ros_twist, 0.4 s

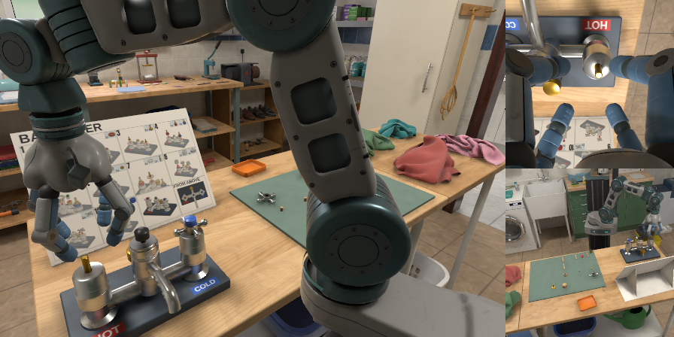R 365 445 190, 0 0 -100, 44 90 0, 63, tips 0 -41 157, 41 0 157, 0 41 157, -41 0 157. Base. Camera -80 326 478, 87 -28 -41, -30 -95 2

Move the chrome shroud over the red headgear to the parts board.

twist: {linear: {x: -0.015, y: 0.019, z: -0.137}, angular: {x: 0.00, y: 0.00, z: 0.00}}
gripper: {position: 0.063}
thumb: {thumb_x: 0.000, thumb_y: 0.000, thumb_z: 0.000}
index: {index_x: 0.000, index_y: 0.000, index_z: 0.000}
middle: {middle_x: 0.000, middle_y: 0.000, middle_z: 0.000}
ring: {ring_x: 0.000, ring_y: 0.000, ring_z: 0.000}
cmd_vel: {linear: {x: 0.000, y: 0.000}, angular: {z: 0.000}}
